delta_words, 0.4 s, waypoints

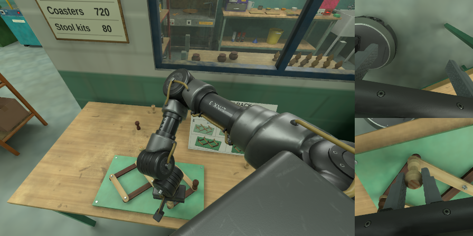R -28 668 181, 0 100 0, -99 0 13, 25. L -530 606 -77, 0 100 0, -63 0 78, 110. Base. Camera 769, 0 72 69, 100 0 0

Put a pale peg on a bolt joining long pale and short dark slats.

R down 7 tipaway 0 close 25 L right 0 tipaway 0 B500500500
